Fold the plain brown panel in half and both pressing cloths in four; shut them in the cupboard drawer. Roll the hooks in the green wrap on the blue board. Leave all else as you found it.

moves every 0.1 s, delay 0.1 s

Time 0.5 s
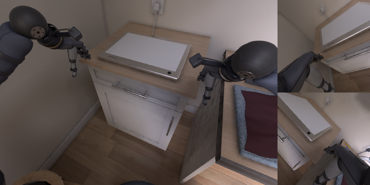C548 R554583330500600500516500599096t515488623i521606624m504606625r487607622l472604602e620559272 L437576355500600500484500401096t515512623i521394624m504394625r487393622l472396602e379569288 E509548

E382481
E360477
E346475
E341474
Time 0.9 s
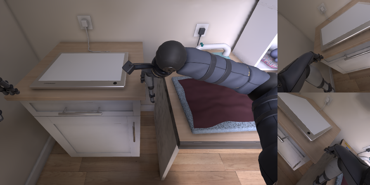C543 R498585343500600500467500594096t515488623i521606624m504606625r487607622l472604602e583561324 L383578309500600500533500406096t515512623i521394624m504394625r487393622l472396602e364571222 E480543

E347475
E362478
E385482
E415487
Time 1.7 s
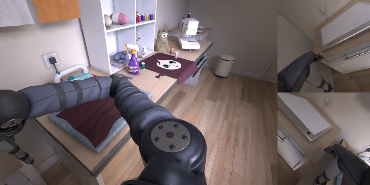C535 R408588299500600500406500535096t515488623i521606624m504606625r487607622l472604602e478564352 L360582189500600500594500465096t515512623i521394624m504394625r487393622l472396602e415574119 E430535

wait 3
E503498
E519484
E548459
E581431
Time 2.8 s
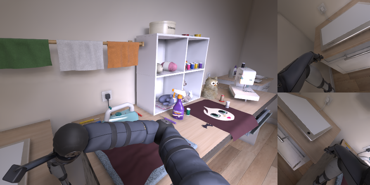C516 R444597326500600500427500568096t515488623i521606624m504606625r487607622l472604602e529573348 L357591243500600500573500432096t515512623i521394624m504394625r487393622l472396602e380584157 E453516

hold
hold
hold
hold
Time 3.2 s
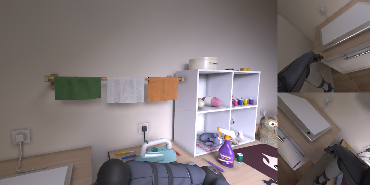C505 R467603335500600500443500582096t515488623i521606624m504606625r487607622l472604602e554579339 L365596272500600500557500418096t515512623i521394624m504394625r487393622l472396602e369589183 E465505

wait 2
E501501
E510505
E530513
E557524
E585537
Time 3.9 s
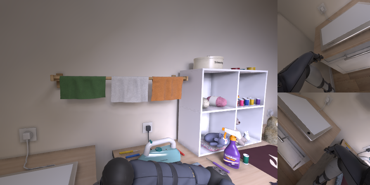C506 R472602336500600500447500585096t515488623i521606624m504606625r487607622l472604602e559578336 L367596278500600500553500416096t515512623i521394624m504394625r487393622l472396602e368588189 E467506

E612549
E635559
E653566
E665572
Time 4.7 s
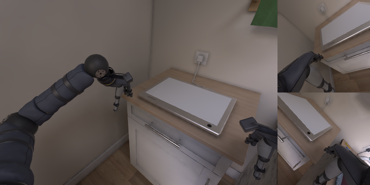C535 R591588295500600500555500584096t515488623i521606624m504606625r487607622l472604602e628564215 L495582366500600500445500416096t515512623i521394624m504394625r487393622l472396602e414574328 E533535

E637560
E614550
E587538
E557525
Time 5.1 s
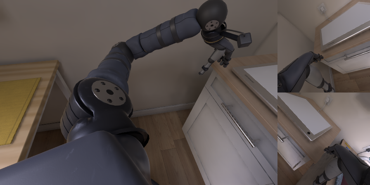C550 R615582232500600500593500536096t515488623i521606624m504606625r487607622l472604602e599558145 L578575345500600500407500464096t515512623i521394624m504394625r487393622l472396602e490568362 E569550

hold
hold
hold
hold
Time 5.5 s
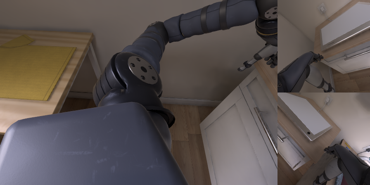C555 R614580210500600500598500517096t515488623i521606624m504606625r487607622l472604602e581556129 L599574329500600500402500483096t515512623i521394624m504394625r487393622l472396602e516566362 E580555

hold
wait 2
E493499
E472498
E441497
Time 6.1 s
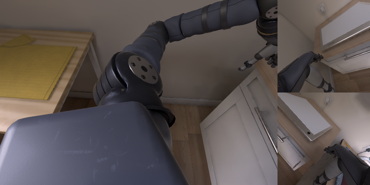C555 R614580212500600500598500519096t515488623i521606624m504606625r487607622l472604602e582556130 L598574330500600500402500481096t515512623i521394624m504394625r487393622l472396602e515566362 E579555

E408496
E380495
E361494
E354493
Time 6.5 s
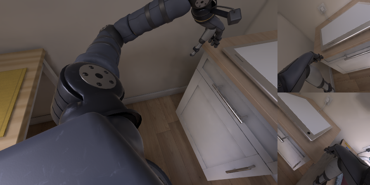C554 R612580257500600500584500555096t515488623i521606624m504606625r487607622l472604602e613556169 L552574360500600500416500445096t515512623i521394624m504394625r487393622l472396602e463566358 E557554

E359493
E377494
E406496
E442498
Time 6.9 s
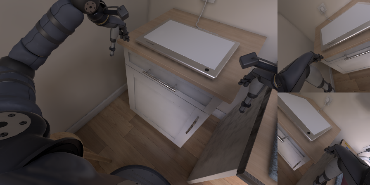C552 R578581314500600500540500592096t515488623i521606624m504606625r487607622l472604602e627557242 L471575368500600500460500408096t515512623i521394624m504394625r487393622l472396602e397567317 E523552

hold
hold
hold
hold
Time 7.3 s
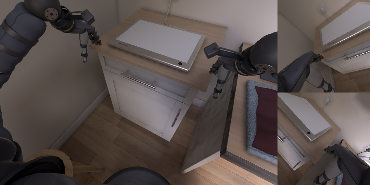C552 R564581325500600500526500597096t515488623i521606624m504606625r487607622l472604602e624557260 L451575362500600500474500403096t515512623i521394624m504394625r487393622l472396602e386567302 E515552

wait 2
L506507496506502498500t500497501i500503501m500503500r500503500l500502501
L512514491512504495500t500493502i500504501m500502500r500506500l500504502
L514517488515505494500t500497501i500502501m500503500r500503500l500502501
L514517488515505494500t500495500i500506500m500505500r500505500l500504502
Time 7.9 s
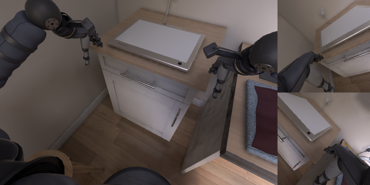C552 R564581325500600500526500597096t515488623i521606624m504606625r487607622l472604602e624557261 L453578361503600508472509405096t515509624i521397625m504396625r488396622l472398603e382568297 E515552

L515518489514505494500t500496500m500505500r500505500l500504502
L515518489514506494500t500496500i500505500m500505500r500505500l500505503
L515517489515506494500t500496500i500505500m500505500r500505500l501505502
L515517489515505494500t500496500i500505500m500505500r500505500l501506503
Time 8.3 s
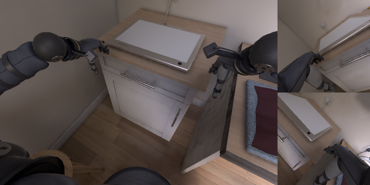C552 R564581325500600500526500597096t515488623i521606624m504606625r487607622l472604602e624557261 L460585357513595529466532411086t515503625i521403625m504401625r488402622l472403606e375569286 E515552

L515518489514505494500t500496500i500505500m500505500r500505500l500502501
L515518489514506494500t500496500i500505500m500508500r500505500l500506502
L515518489514506494500t500496500i500505500m500505500r500505500
L515518490515505494500t500492500i500505500m500505500r500505500l500506501
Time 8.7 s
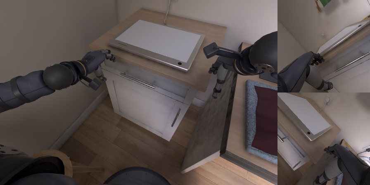C552 R564581325500600500526500597096t515488623i521606624m504606625r487607622l472604602e624557261 L468593352526583549463555426072t515498625i521411625m504410625r488409622l472410609e373575276 E515552

L518520494515503493500t500496500i500505500m500505500r500505500l500504500
L521522498515501492500t500493500i500505500m500505500r500505500l500505500
L524523500515500492500t500497500i500505500m500505500r500505500
L524522500514499492500t500497500i500505500m500505500r500505500l500505500e546562463
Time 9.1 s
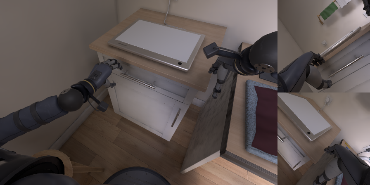C552 R564581325500600500526500597096t515488623i521606624m504606625r487607622l472604602e624557261 L475600351535570562466572439061t515492625i521416625m504415625r488415622l472416609e379593267 E515552

L524522500514499492500t500496500i500505500m500505500r500505500l500503500
L523521500515500492500t500492500i500505500m500505500r500505500l500504500e570554449
L520518500513500494500t500496500i500505500m500505500r500505500l500503500e576544450
L517515500509500496500t500496500i500503500m500505500r500504500e585532453
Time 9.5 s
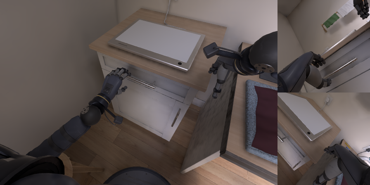C552 R564581325500600500526500597096t515488623i521606624m504606625r487607622l472604602e624557261 L485608351542550575476586456049t515486625i521423625m504421625r488421622l472421609e403618249 E515552

L514514501508500496500t500496500i500502500m500501500e592521458
L511512500506500497500t500498500m500501500e578510470
L506504499t500494499i500503500m500502500e540503487
L502501499501500499500t500499500i500499500m500501500e510500497
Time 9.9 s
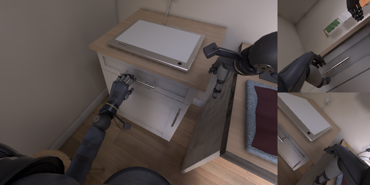C552 R564581325500600500526500597096t515488623i521606624m504606625r487607622l472604602e624557261 L491614352545538581481592466041t515481625i521426625m504425625r488425622l472423609e438627232 E515552

Li500499500
L500499500
hold
R500499500 L500500500
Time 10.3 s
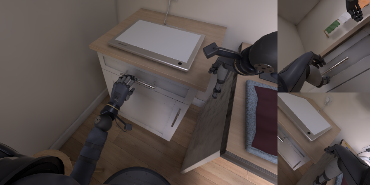C552 R564581325500600500526500597096t515488623i521606624m504606625r487607622l472604602e624557261 L492615351545537581482593467039t515480625i521426625m504426625r488425622l472423609e441627231 E515552

R500496500e500496500 Le507496498
R500491500e500491500 Le512491496
R500487500e500487500 L500500500e515486496
R500484500e500484500 Le516483496
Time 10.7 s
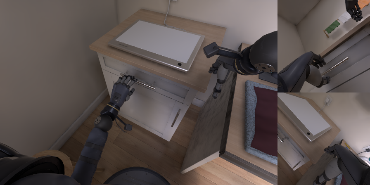C552 R564581325500600500526500597096t515488623i521606624m504606625r487607622l472604602e624557261 L492616351545537581482593467040t515480625i521426625m504426625r488425622l472423609e443627230 E515552

R500483500e500482500 Le516481497
R500483500e500482500 Le514481498
R500484499e500484500 L500500500e512482499
R500487500e500487500 L500499500e509486500
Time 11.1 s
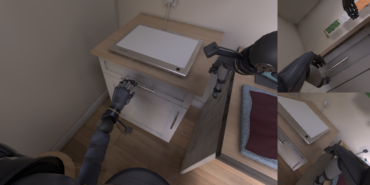C552 R564581325500600500526500597096t515488623i521606624m504606625r487607622l472604602e624556261 L492624351545537581482593467040t515480625i521426625m504426625r488425622l472423609e451626228 E515552

R500491500e500491500 Le505490500
R500495500
hold
hold
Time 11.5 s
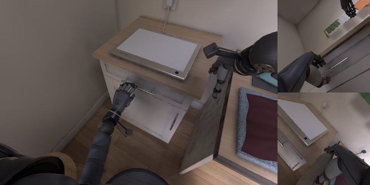C552 R564581325500600500526500597096t515488623i521606624m504606625r487607622l472604602e624557261 L492628351545537581482593467040t515480625i521426625m504426625r488425622l472423609e452627228 E515552

hold
hold
Le489501502
Le476502504
Le471502506
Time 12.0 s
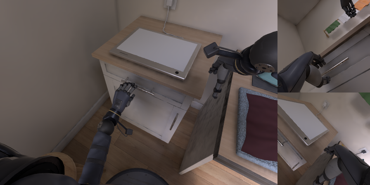C552 R564581325500600500526500597096t515488623i521606624m504606625r487607622l472604602e624557261 L492627351545537581482593467040t515480625i521426625m504426625r488425622l472423609e450627229 E515552

Le473501506
Le476500507
Le478499507
Le480499507
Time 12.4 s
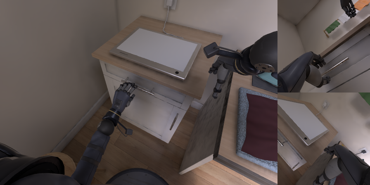C552 R564581325500600500526500597096t515488623i521606624m504606625r487607622l472604602e624557261 L492628351545537581482593467040t515480625i521426625m504426625r488425622l472423609e439627231 E515552

Le482499507
Le483499507
Le484498508
Le484498508
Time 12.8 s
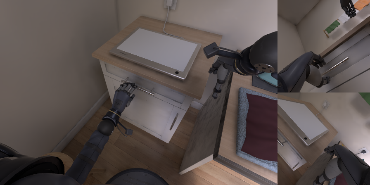C552 R564581325500600500526500597096t515488623i521606624m504606625r487607622l472604602e624557261 L492628351545537581482593467040t515480625i521426625m504426625r488425622l472423609e431627234 E515552

Le485498508
Le485498508
Le485497509
Le484496510
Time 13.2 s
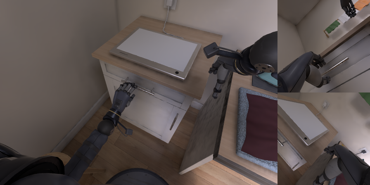C552 R564581325500600500526500597096t515488623i521606624m504606625r487607622l472604602e624557261 L492628351545537581482593467040t515480625i521426625m504426625r488425622l472423609e424626238 E515552

L500500500e483496511
Le483495513
Le482494514
Le481493516
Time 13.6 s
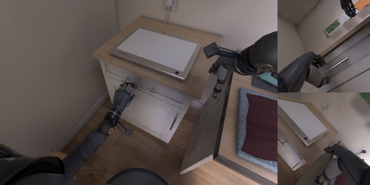C552 R564581325500600500526500597096t515488623i521606624m504606625r487607622l472604602e624557261 L492628351545537581482593467040t515480625i521426625m504426625r488425622l472423609e417624242 E515552

Le479492519
Le479491521
Le486493515
hold
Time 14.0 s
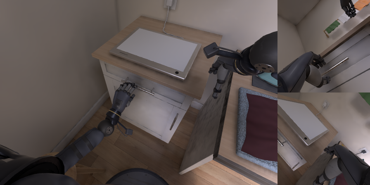C552 R564581325500600500526500597096t515488623i521606624m504606625r487607622l472604602e624557261 L492628351545537581482593467040t515480625i521426625m504426625r488425622l472423609e408620252 E515552

hold
L504502506
L507504512
L508504515
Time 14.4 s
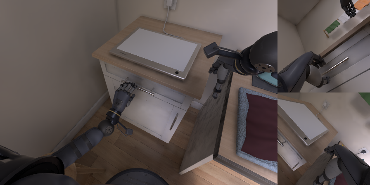C552 R564581325500600500526500597096t515488623i521606624m504606625r487607622l472604602e624557261 L493628352545537581482593467040t515480625i521426625m504426625r488425622l472423609e408621253 E515552

L508504515
L508505515
L508505514
L505503509
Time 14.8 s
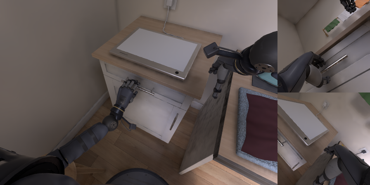C552 R564581325500600500526500597096t515488623i521606624m504606625r487607622l472604602e624557261 L497630360545537581482593467040t515480625i521426625m504426625r488425622l472423609e414622260 E515552

hold
hold
L500499499t500495500i500504500m500504500r500504500l500504500
Li500505500m500505500r500505500l500505500
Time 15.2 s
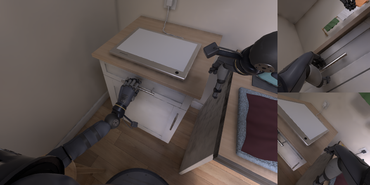C552 R564581325500600500526500597096t515488623i521606624m504606625r487607622l472604602e624557261 L497631361545537581482593467040t515480625i521426625m504426625r488425622l472423609e414622260 E515552

Lt500495500i500505500m500505500r500505500l500505500
Lt500495500i500505500m500505500r500505500l500505500
Lt500495500i500505500m500505500r500505500l500505500
Lt500495500i500505500m500505500r500505500l500505500
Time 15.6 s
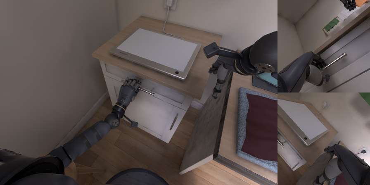C552 R564581325500600500526500597096t515488623i521606624m504606625r487607622l472604602e624557261 L497631361545537581482593467028t515474625i521432625m504432625r488431622l472429609e414622260 E515552

Lt499495500i500505500m500505500r500505500l500505500
Lt499495500i500505500m500505500r500505500l500505500
Lt500495500i500505500m500505500r500505500l500506500
Lt500495500i500506500m500505500r500505500l500506500
